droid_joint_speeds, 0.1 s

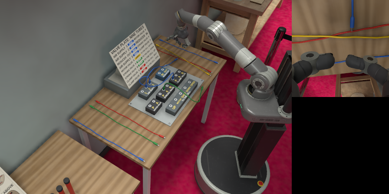R joints 41 64 -27 51 -6 81 -39, 488 -604 1007, -10 -9 -99, 72 -69 -1, 17, tips 0 -21 158, 30 125 157, 0 19 160, -30 124 158. Torso joints 862. Base. Camera 674 1179 2344, 4 -67 -74, -100 -6 0

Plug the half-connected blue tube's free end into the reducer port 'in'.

[0.01, 0.15, 0.07, 0.08, 0.09, -0.31, -0.02, 0.90, 0.000, 0.000, 0.000, 0.000, 0.000, 0.000, 0.000, 0.000, 0.000, 0.000, 0.000, 0.000, 0.000, 0.000, 0.000, 0.00]
